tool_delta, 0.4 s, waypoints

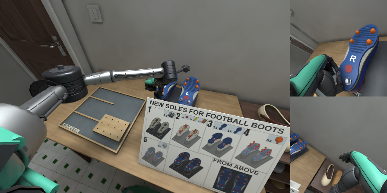R 462 3 208, 0 100 0, 34 0 94, 96, tips 15 -12 123, 21 106 124, 4 106 125, -13 107 122, -28 104 102. L 44 420 446, 1 100 0, 46 0 -89, 5, tips 18 -31 106, 18 -60 108, 7 -43 74, -10 -40 66, -21 -39 60. Base. Head 20 39. Camera 554, -3 71 71, 100 4 0

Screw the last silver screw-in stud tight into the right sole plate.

R499501500500500500500 L501499501500499573495t501492496i501509496m500500497r500500497l500500497 B500500500
